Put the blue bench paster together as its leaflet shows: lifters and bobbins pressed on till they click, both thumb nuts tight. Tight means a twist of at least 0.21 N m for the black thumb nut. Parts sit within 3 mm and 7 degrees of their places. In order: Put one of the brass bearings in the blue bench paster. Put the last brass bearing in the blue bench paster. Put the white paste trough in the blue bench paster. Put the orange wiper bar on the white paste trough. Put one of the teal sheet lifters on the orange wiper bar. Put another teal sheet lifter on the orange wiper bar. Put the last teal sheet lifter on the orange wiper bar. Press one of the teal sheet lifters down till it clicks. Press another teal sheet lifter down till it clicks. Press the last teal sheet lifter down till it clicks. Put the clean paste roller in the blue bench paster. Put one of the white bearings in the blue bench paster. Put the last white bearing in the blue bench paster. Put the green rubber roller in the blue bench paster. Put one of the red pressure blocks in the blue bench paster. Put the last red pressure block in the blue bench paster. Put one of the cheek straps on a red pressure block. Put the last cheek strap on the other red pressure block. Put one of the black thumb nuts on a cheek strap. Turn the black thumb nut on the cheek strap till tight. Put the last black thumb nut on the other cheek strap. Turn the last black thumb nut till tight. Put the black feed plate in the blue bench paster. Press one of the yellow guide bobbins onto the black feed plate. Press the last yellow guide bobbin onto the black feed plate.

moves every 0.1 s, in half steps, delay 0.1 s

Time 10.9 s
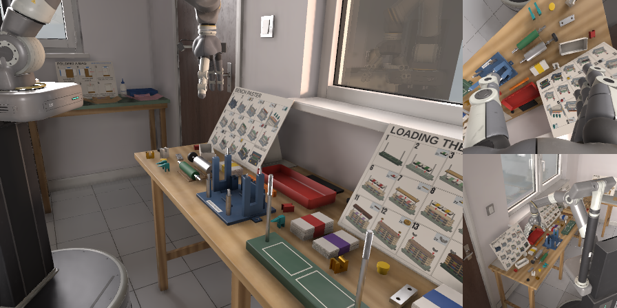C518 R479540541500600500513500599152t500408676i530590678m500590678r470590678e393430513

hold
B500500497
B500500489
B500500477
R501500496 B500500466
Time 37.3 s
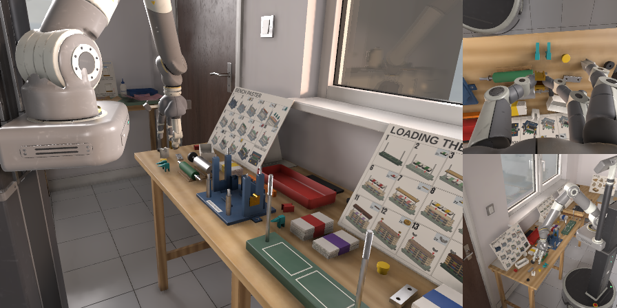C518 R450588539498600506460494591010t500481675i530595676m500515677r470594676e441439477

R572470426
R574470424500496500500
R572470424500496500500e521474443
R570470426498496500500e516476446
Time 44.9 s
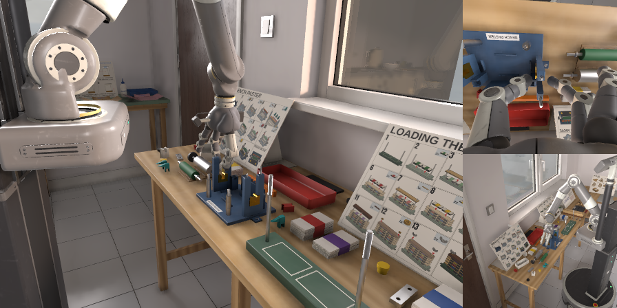C518 R493587493497600505452494587030t500473675i530614665m500525678r470614666e465434451

R500436500i500508494
R500448500r500504496
R500464500
R500478500
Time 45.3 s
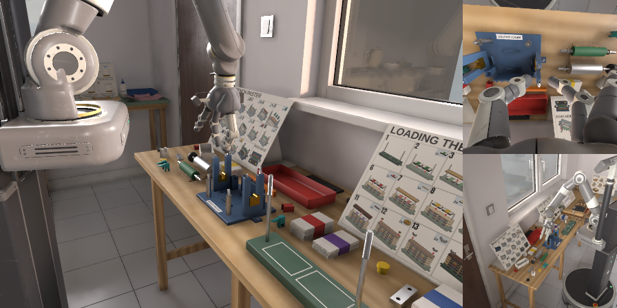C518 R493573493497600505452494587030t500472675i530625657m500526678r470623658e456427444

R500490500
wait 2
Rt500499501m500501501
Rt500490504i500495504m500509503r500496504
Rt500469507i500487510m500524505r500485512
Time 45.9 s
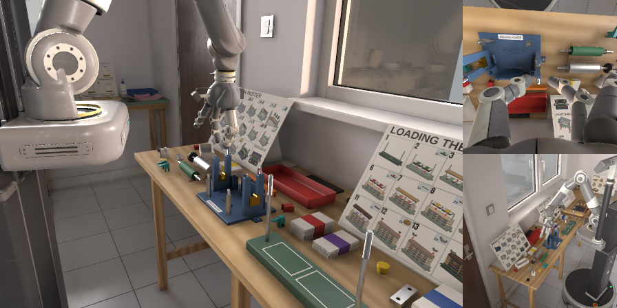C518 R493571493496600505452494587032t500472676i530624657m500527678r470624657e455426442

Rt500450504i500475517m500547504r500473518
Rt500445497i500475515m500548499r500471517
Rt500462495i500478512m500536496r500479511
Rm500523495
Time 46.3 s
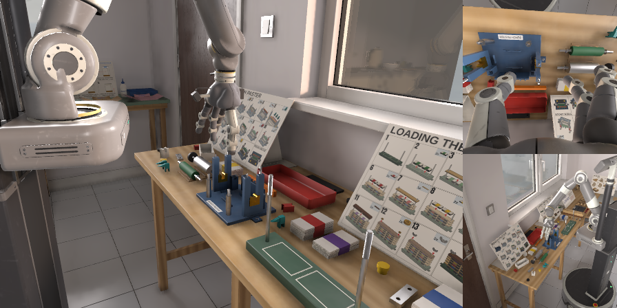C518 R493571493496600505452494587128t500422681i530599674m500574682r470597675e455426442

Rt500489496m500512497
Rt500493497m500506498
R500498502t500501498i500495500m500497499r500495500
R497498514500508498500t500511499i500488500m500489500r500488500
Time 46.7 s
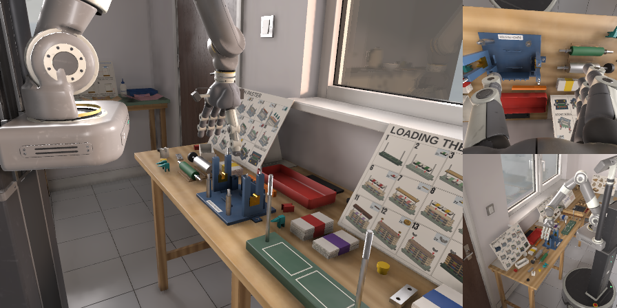C518 R493571493496600505452494587152t500409677i530591678m500590679r470591678e455426442

R491498531500520498500m500489499
R484502552498532498500t500510499i500490499m500490499r500490499
R481506567499542496500t500508499i500490499m500490499r500490499e476510552
R476510579499550494500t500507500i500490500m500488500r500489500
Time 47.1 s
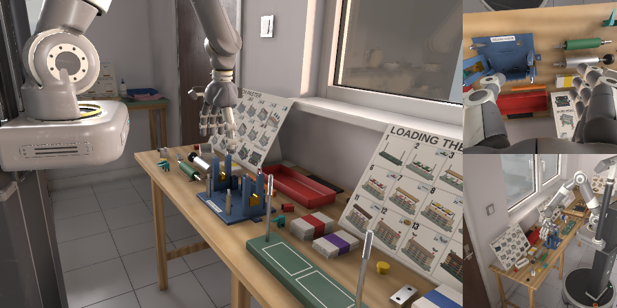C518 R491571500498600505465495594134t500420676i530578679m500577678r470578678e453427447

R472510588500554492500t500506500i500489500m500488500r500488500
R474512590500556492500t500507500i500488500m500487500r500488500
R474512590499556494500t500507500i500489500m500488500r500488500
R472512590500556492500t500508500i500489500m500487500r500488500
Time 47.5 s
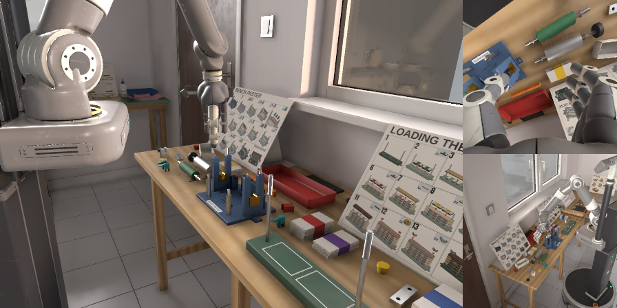C518 R486574519505600503505496600112t500427676i530565678m500563678r470564678e446431462

R472514590500556492500t500509500i500488500m500487500r500488500
R473514592500556492500t500510500i500488500m500488500r500488500
R475512593500556492500t500510500i500488500m500488500r500488500
R474512590502556492500t500511500i500488500m500488500r500488500
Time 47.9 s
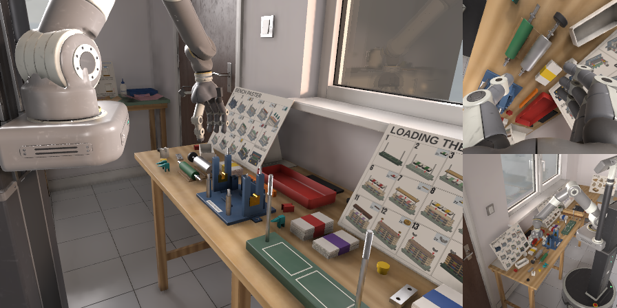C518 R480577539511599498548496588088t500436676i530551678m500548678r470549678e437440478

R472514590502556492500t500511500i500488500m500488500r500488500
R474514590499556494500t500510500i500488500m500488500r500488500
R476516591499556494500t500511500i500488500m500488500r500488500
R476518587500552492500t500512500i500487500m500490500r500488500
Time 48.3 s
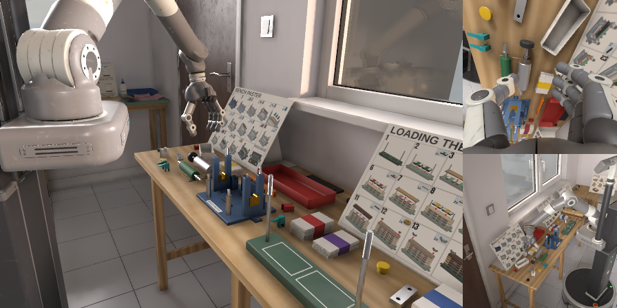C518 R474580560514599492581493559063t500448676i530537678m500534678r470535678e428454493

R476524581502548492500t500512500i500495500m500495500r500495500
R480532569501542494500t500512500i500494500m500496500r500495500
R487540557501534496500t500513500
R493550533502520498500t500513499
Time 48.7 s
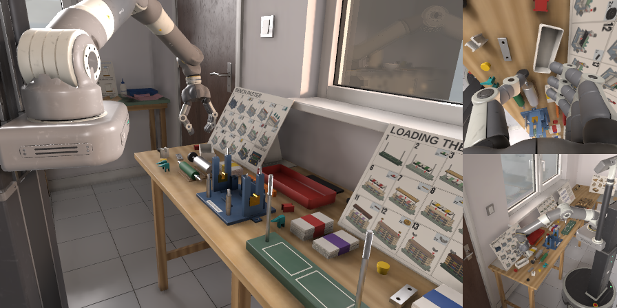C518 R469585577515598485596489524041t500461676i530527678m500525678r470526678e424474505

R498554510502508498500t500503499i500497500m500498500r500498500
R502542500t500508498i500495499m500495499r500495499
R502526500t500502500i500499500m500499500r500499500
R500514498t500508498i500497499m500498499r500497499
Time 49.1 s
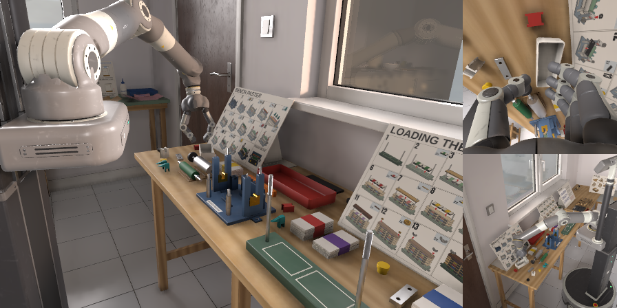C518 R468596582515598484598488514026t500471675i530521678m500521678r470521678e425487510

R500504498t500501500i500502500m500503500r500503500
Rt500501500
hold
R500500500t500500501
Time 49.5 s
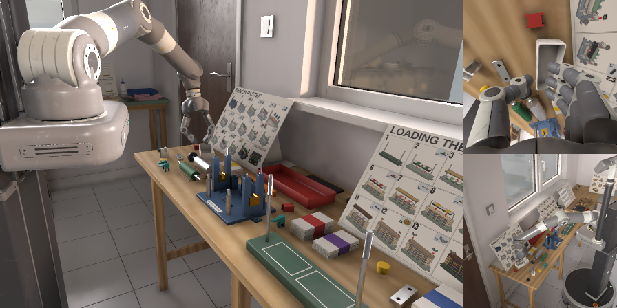C518 R468598582515598485598488515025t500475675i530522678m500523677r470523678e425487510

Ri500501500
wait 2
R500514500
R498528500
R498536500
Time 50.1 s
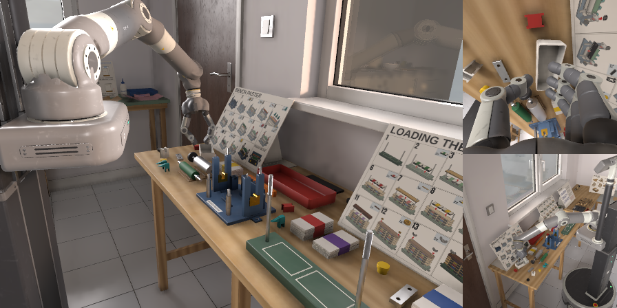C518 R468599582515598485598488515026t500474676i530523678m500524678r470524678e426487510

R498536500
R498530498
R500520500t500504500i500496500m500497500r500496500
R500508500t500505500i500495500m500496500
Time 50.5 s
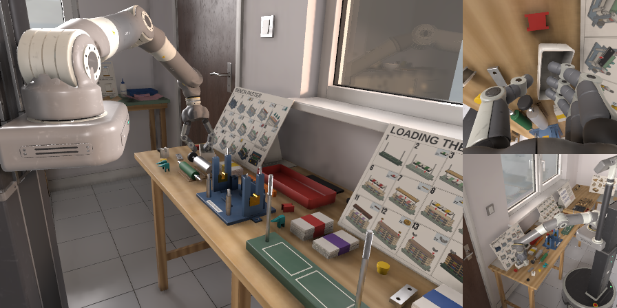C518 R467606582515598484598488515026t500474676i530523678m500524678r470524678e426492511

Rr500496500
Rt500505500i500495500m500496500r500496500
Rt500505500i500495500m500496500r500496500
R500500500t500505500i500495500r500496500
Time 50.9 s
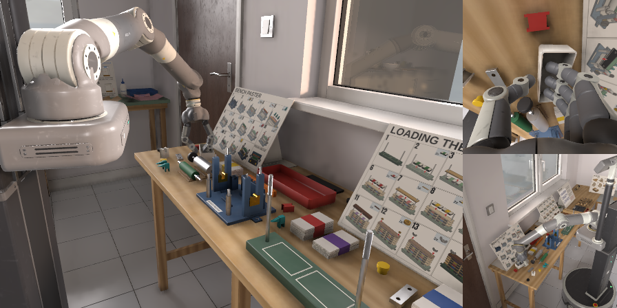C518 R467608582515598485598488515017t500479676i530518678m500520678r470520678e426493511

Rt500505500i500495500m500496500r500496500
Rt500505500i500495500m500496500r500496500
Rt500505500i500495500r500496500
Rt500505500i500495500m500496500r500496500
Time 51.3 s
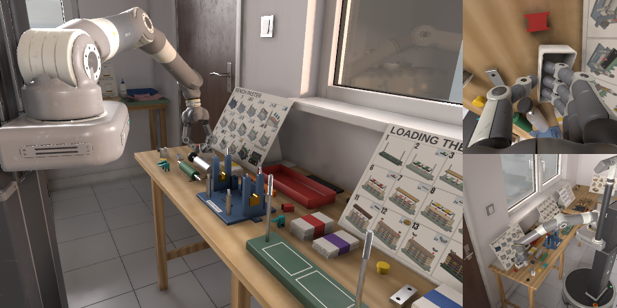C518 R467608582515598485598488515006t500486676i530512678m500515678r470514678e426493511

Rt500505500i500495500m500496500r500495500
Rt500499500i500500499r500495500
Rm500496501r500501500
R500492500i500501499m500496500
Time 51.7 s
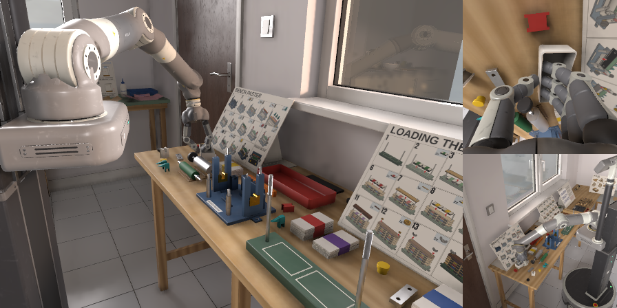C518 R467608582515598485598488515001t500487677i530510679m500511678r470512679e426493511

R500482500t500505498i500498499m500499499r500497499
R498472500t500515494i500493498m500495497r500491497
R498470498t500523489i500489496m500491495r500487495
R500476498t500524488i500487495m500489495r500487495
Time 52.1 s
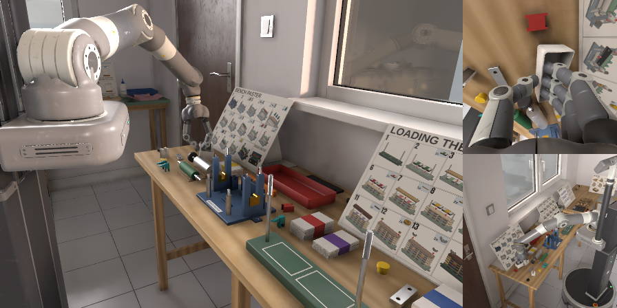C518 R467604582515598485598488515000t500487676i530510678m500510678r470510678e426491511

R502482500m500489495
R500492500498500502500
R500496500
hold
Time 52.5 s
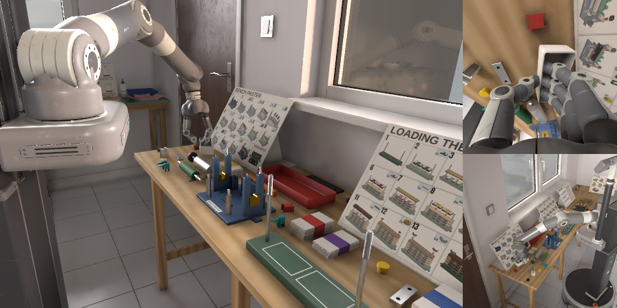C518 R467600582514598484598488515000t500489676i530509678m500510678r470510678e426488510

hold
R498484491
R495464485e482460490
R491436477
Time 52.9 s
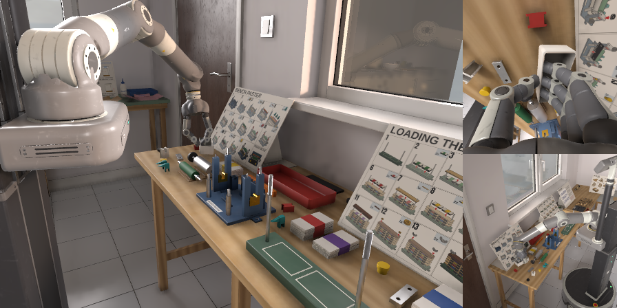C518 R467599581514598484598489515000t500489676i530509678m500510678r470510678e426487510

R489418469
R486406464
R486402460
R490404453498498500500
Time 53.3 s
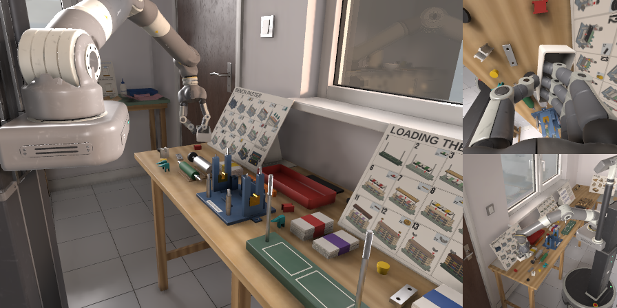C518 R465582575514598485598488515000t500489676i530509678m500510678r470510678e420470504

R499412442498496500500
R506426428498496498500
R515440415498494498500
R525460407498492498500
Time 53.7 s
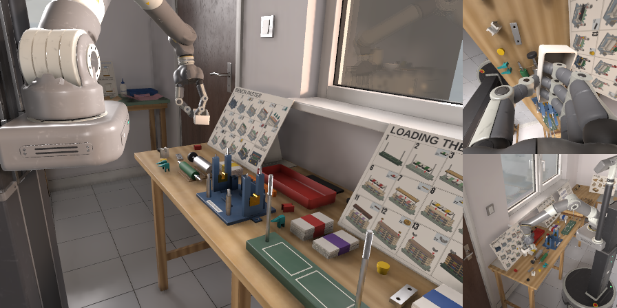C518 R464563562515598486598487517000t500489675i530509678m500510678r470510678e417451492

R532476403498490498500
R536490402497488497500
R539496400497488497500
R539500400498490498500e506460448
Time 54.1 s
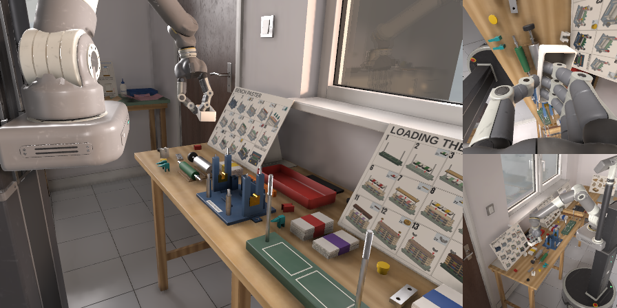C518 R471557541518597487596485525000t500489675i530509678m500510678r470510678e417436478

R538498402498490498500t500521489i500487494e506464448
R536498402498488498500e510466445
R538500402498488498500
R538500402498490498500
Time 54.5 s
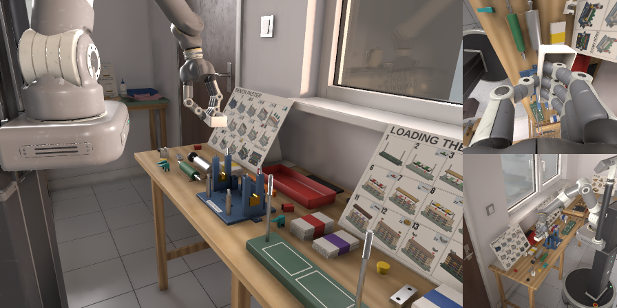C518 R479557519521597488593484533000t500489675i530509677m500510677r470510678e420427465

R536498402498490498500
R538498402498488498500
R538502402498488498500
R538512404498490498500
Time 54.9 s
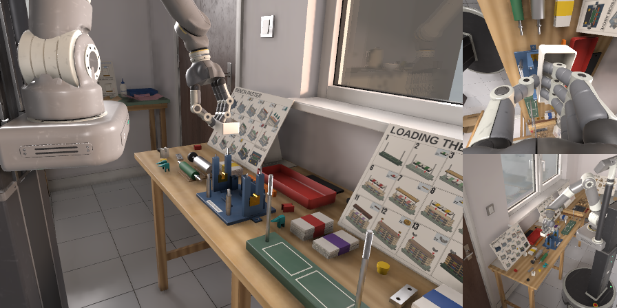C518 R488557497523597490589483542000t500489675i530509677m500510677r470510678e423421452

R535524407501490496500
R530546421501490496500
R525568436498494498500
R517588459498496500500
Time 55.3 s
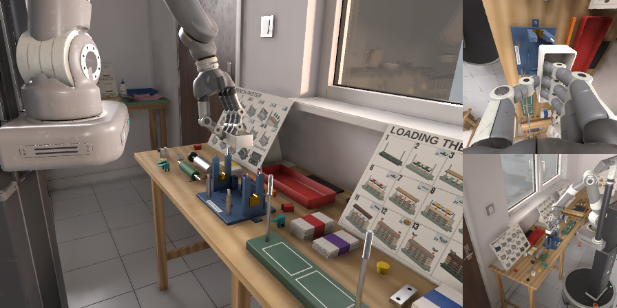C518 R496565475526596493585481550000t500489675i530509677m500510677r470510678e430421449

R509600479
R504598493
R500590498500500498500
R498576500
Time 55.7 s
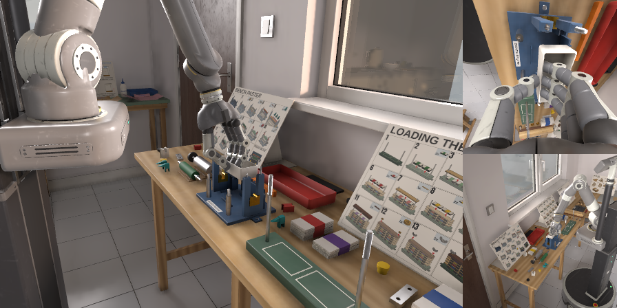C518 R499587471526596492584481551000t500489675i530509677m500510677r470510678e441432467

R498562502
R500542502
R500526500
R498512500
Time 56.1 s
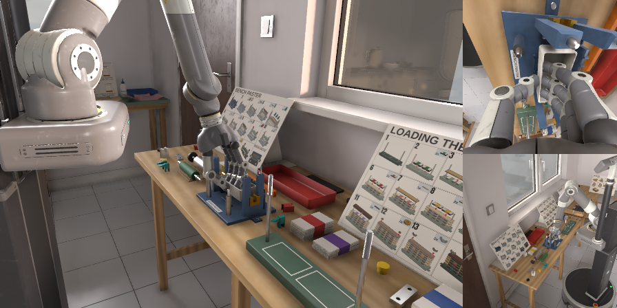C518 R498599471527596492584481551000t500489676i530509677m500510677r470510678e446439475

R500504500
hold
hold
hold
R498506502502500502500
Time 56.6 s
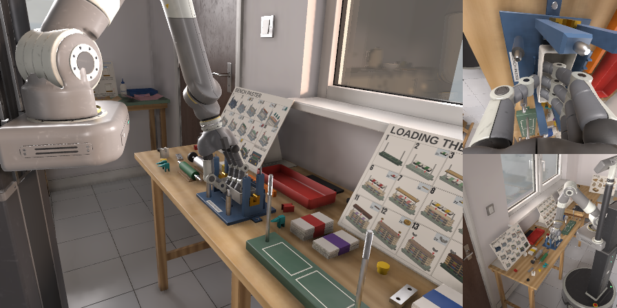C518 R498600471527596493584480551000t500489675i530509677m500510677r470510678e447441476

R497512503501500506500
R500514502499500506500
R500514502499500504500t500520490i500487494r500487494
R498514500
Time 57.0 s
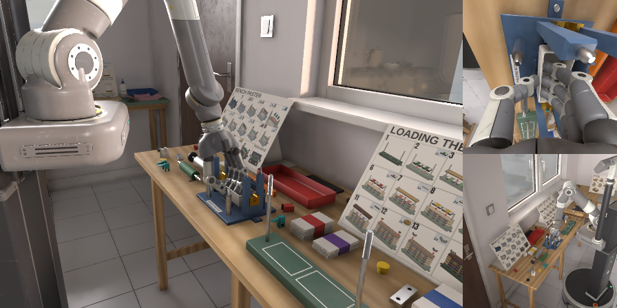C518 R498603471524597492585483551000t500489676i530509677m500510677r470510678e451442475

R500512498
R500508500
hold
hold
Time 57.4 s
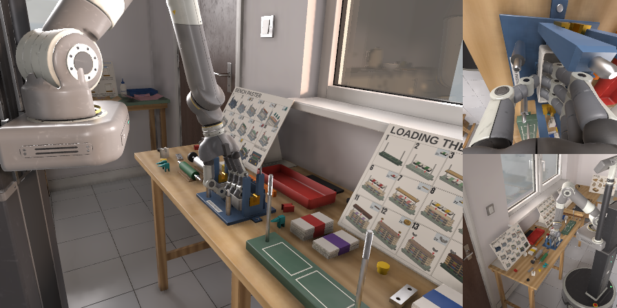C518 R498605471523597492585484551000t500489676i530509677m500509677r470510678e452444476

Rt500516493i500490496m500492497r500490496
Rt500505498i500496499m500497499r500497499
Rt500499500i500501500m500501500r500501500
R500498500t500498500i500502500m500502500r500502500
R500484500t500497500i500503500m500503500r500503500
R500468500t500496500i500504500m500504500r500504500
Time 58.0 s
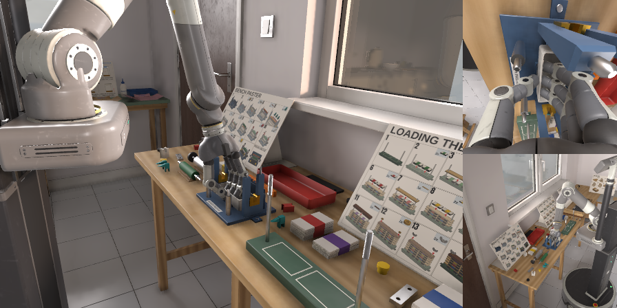C518 R498605471523597493585484551001t500487676i530511678m500511678r470511678e452443476

R500456500t500490500i500509500m500509500r500509500
R500452500t500492500m500507500r500507500
R500460500500500502500
R500474500m500502500
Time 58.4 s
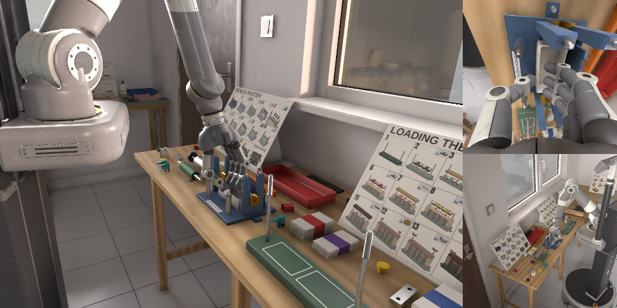C518 R498596471523597493585484551015t500480676i530518678m500518678r470518678e448436470

R500488500
hold
hold
hold
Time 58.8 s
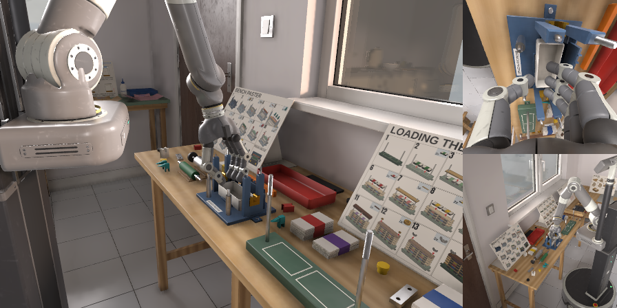C518 R498592471522597493585484551019t500477676i530520678m500520678r470520678e446434467

R500500498t500496501i500506502m500504501r500506502
Rt500481506i500522505m500521506r500532506
Rt500460507i500570499m500545506r500567500
Rt500442501i500582488m500555501r500589481
Rt500448496i500570480m500551495r500567479
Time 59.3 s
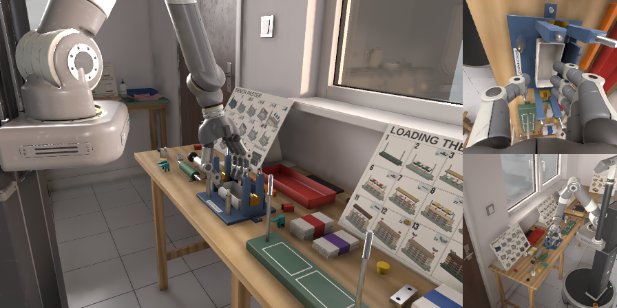C518 R498593471522597493585484551055t500462681i530545684m500540684r470550685e446434467

Rt500466494i500537482r500536482
Rt500482495i500518489r500516489
Rt500489496i500511492m500504498r500510491
Rt500494497i500508494
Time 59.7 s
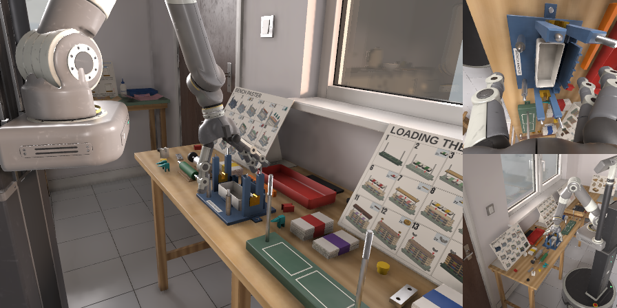C518 R498593471522597493585484551152t500413679i530615664m500590679r470617663e446434467

R500490500i500506495r500503497
R500474500r500505496
R500452500r500505496
R500432500500502500500
